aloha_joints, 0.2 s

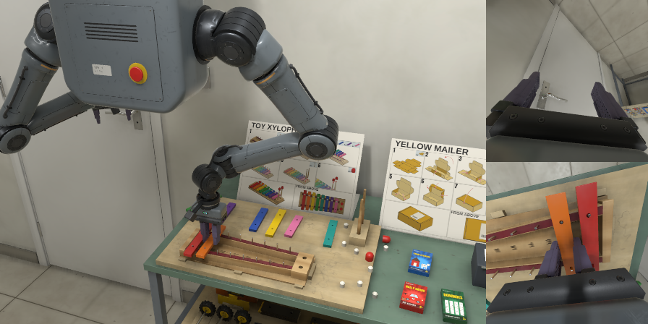R joints 24 35 -99 109 -47 -64 141, 106 -109 67, 0 0 -100, 0 100 0, 25. L joints -26 30 -6 138 32 -90 26, 347 365 313, 39 27 -88, -57 82 0, 94. Torso joints 655. Base. Camera -972 -651 944, 83 33 -46, 36 -93 -3
[-0.456, 0.526, -0.099, 2.405, 0.560, -1.570, 0.447, 1.00, 0.419, 0.604, -1.724, 1.894, -0.818, -1.111, 2.469, 0.26, 0.655, 0.000, 0.000, 0.000]

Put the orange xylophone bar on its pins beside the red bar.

[-0.456, 0.525, -0.098, 2.405, 0.560, -1.570, 0.445, 1.00, 0.422, 0.603, -1.733, 1.885, -0.798, -1.103, 2.456, 0.00, 0.655, 0.000, 0.000, 0.000]
